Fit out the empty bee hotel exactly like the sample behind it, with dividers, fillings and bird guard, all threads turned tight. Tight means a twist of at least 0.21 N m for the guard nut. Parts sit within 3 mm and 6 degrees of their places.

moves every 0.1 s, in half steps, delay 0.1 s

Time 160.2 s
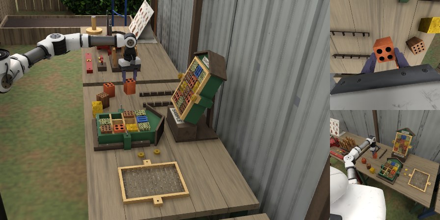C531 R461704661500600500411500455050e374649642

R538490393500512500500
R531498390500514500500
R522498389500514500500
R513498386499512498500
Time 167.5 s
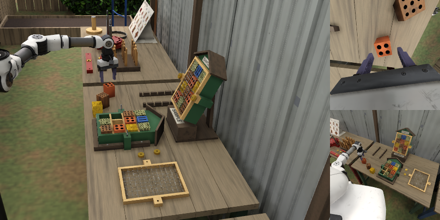C531 R426720693500600500418500443067e346656652

hold
hold
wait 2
R501512502
R504524502
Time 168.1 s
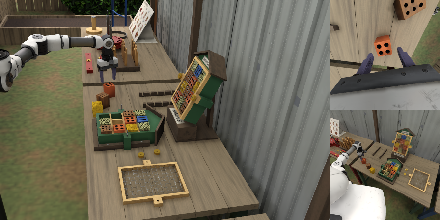C531 R426720694500600500418500443067e346656652

R504538502
R501542502500502500500
R500536503
R500526500
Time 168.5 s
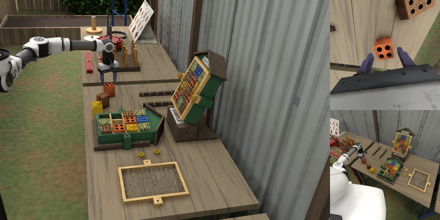C531 R427726694500600500418500443067e347660652

R500514500
hold
hold
R500500500500500500474
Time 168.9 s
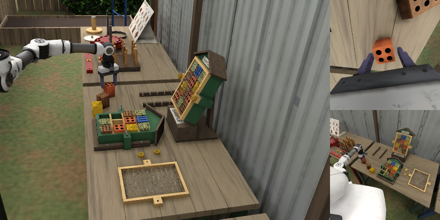C531 R426730694500600500418500443067e347662652

hold
hold
hold
hold
hold
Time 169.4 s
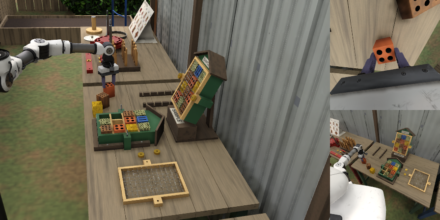C531 R426730694500600500418500443050e348662652

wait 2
R500486500
R500468497
R501442492499502498500
R501422482500506500500
R503412463500510500500
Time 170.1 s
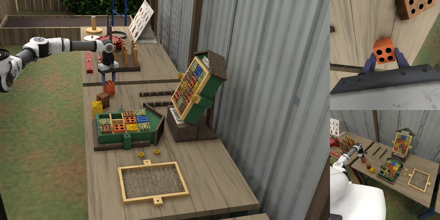C531 R427724693500600500417500444050e347659652

R508414440500512500500
R507430418500512500500
R507446405500512500500
R509466394500514500500
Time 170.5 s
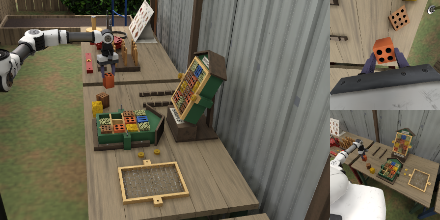C531 R428707679500600500413500451050e341648651

R509478391499514498500
R510488388499512498500
R510494388500512500500
R511498387498512501500
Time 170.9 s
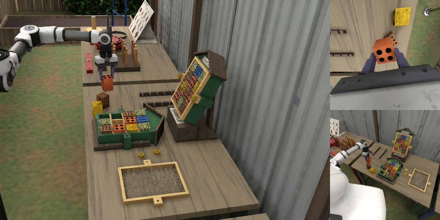C531 R429703660500600501409501459050e339645651

R511498387498514501500
R510498388500514500500e519500499
R508498387500512500500e523500498
R508500387499512498500
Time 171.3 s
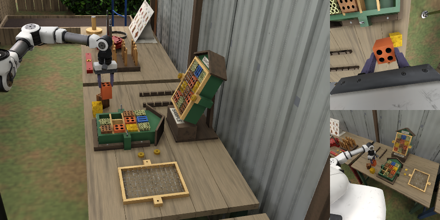C531 R431703637500600501405500467050e342643651

R511504390499512498500
R508506400500512500500
R507510412498510501500
R505512439
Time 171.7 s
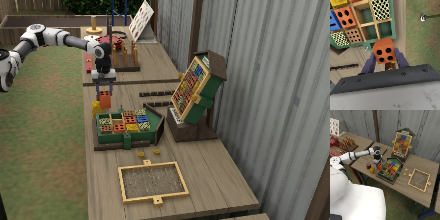C531 R433704615500600501403501475050e349643649

R503514463500504500500
R501508484
R500504493
hold
